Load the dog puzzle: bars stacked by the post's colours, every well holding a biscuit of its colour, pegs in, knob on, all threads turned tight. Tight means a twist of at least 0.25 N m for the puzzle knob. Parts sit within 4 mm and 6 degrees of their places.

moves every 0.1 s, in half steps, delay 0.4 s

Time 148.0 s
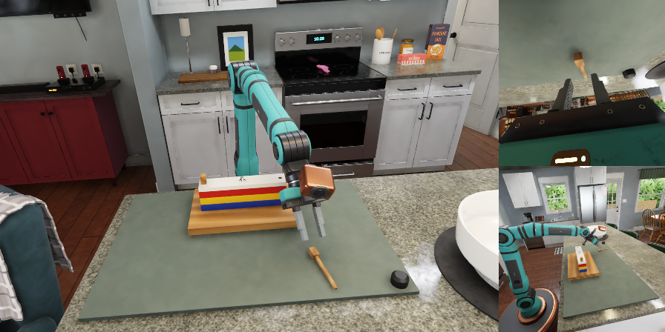C529 R528636402517576438596500527035

hold
R499518502
R499538502
R499552502
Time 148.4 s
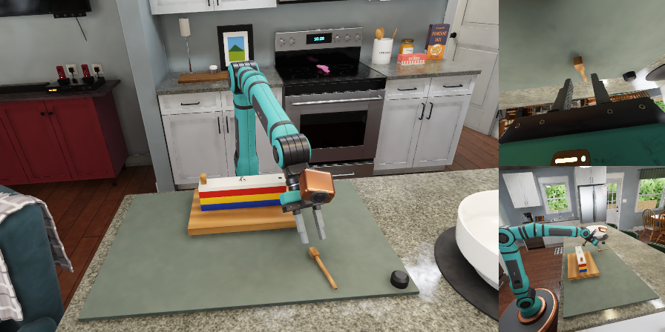C529 R528637402518577438596500527035

R499550502
R498534503
hold
hold
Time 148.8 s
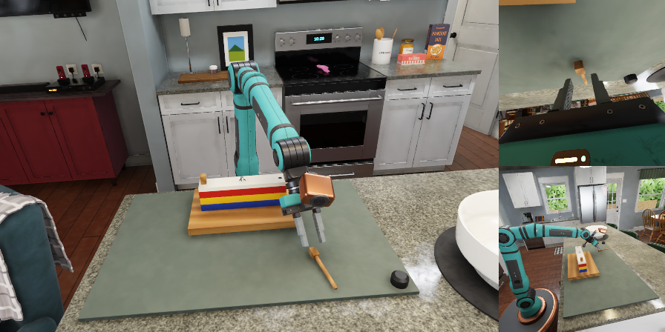C529 R528641401518577438596500527035

R499500502500500500478
hold
hold
hold
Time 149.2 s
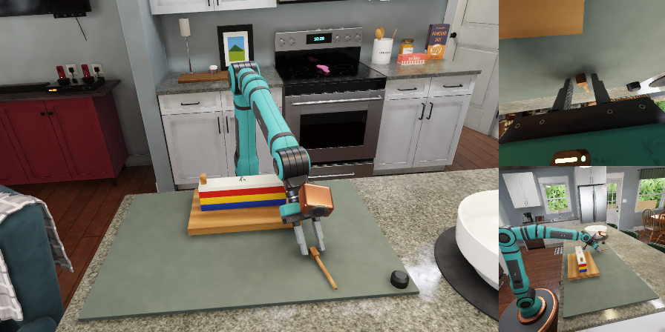C529 R528646401518577438596500527035

hold
R499498504500500500496
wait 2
R499472502501498503500
R499442502500492507500
R498404503496480519500
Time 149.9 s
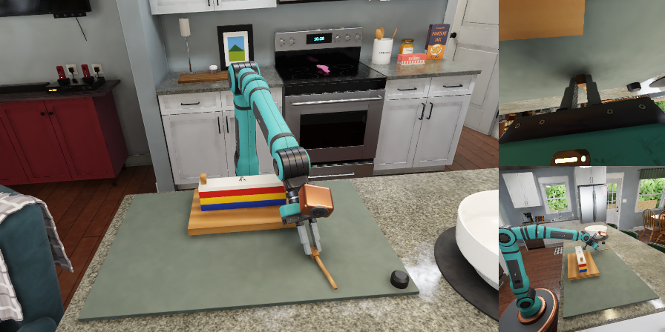C529 R528646401518577438596500527016

R497376508494466533500
R495360511492454543500
R493354514492446550500
R492358519490442554500
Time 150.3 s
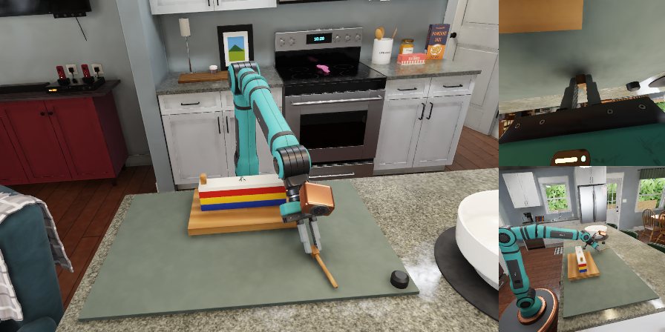C529 R528642401517577439596502529016

R490364525491442555500
R488372531490442556500
R486378534491442555500
R484386540490442556500
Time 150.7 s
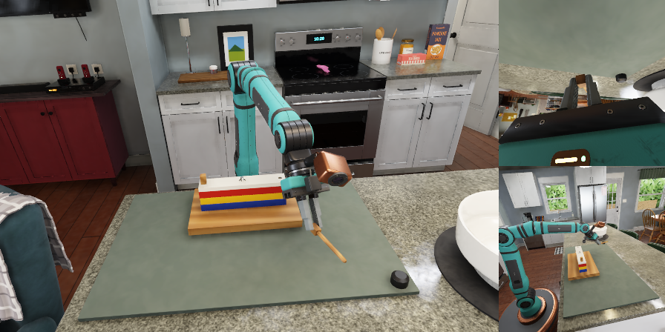C529 R527622403514578439583524550016

R484394545491442555500
R483404549490440556500
R481414555490440556500
R478418563490440556500
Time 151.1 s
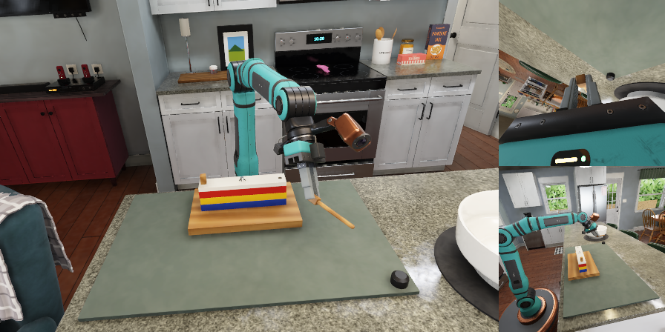C529 R526603407510579439554547570016

R475418575491442555500
R472414590492446553500
R469408600492448550500
R467406611492448550500
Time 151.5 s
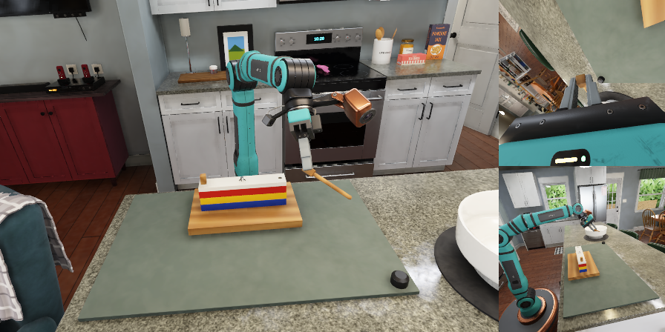C529 R524589414506578437513562578016

R465406614492448550500
R466418608492446553500
R469434598493444556500
R475456582493442556500
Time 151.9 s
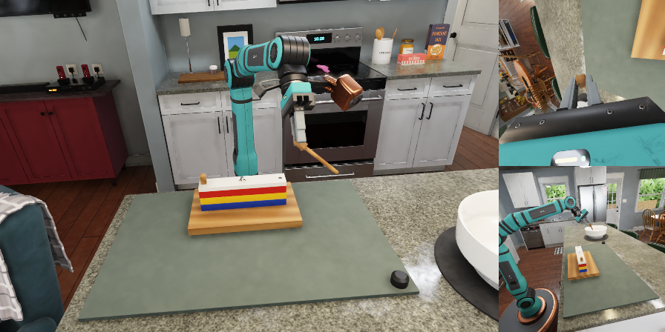C529 R520576427503576435473563573016

R479476568492442558500
R484502555491442555500
R488528545490442556500
R490560535490442556500
